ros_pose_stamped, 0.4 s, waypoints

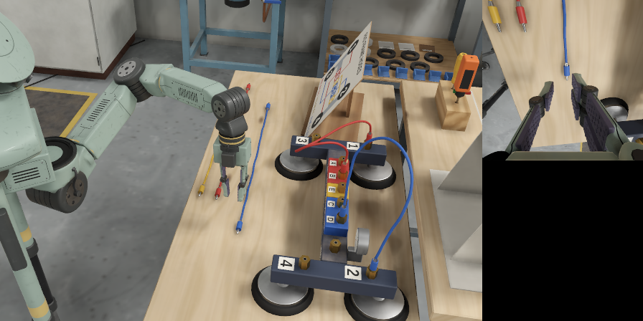R 635 -158 122, -1 -12 -99, 78 -63 6, 28. Base. Camera 208 -1067 1023, 34 70 -62, 90 -43 1
pose: {position: {x: 0.6347, y: -0.1583, z: 0.1221}, orientation: {x: 0.901, y: 0.429, z: -0.030, w: 0.050}}
gripper: {position: 0.0275}
base: {forward: 0.0000, left: 0.0000, turn_left: 0.000}

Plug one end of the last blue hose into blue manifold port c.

pose: {position: {x: 0.6490, y: -0.1664, z: 0.0644}, orientation: {x: 0.888, y: 0.458, z: -0.035, w: 0.027}}
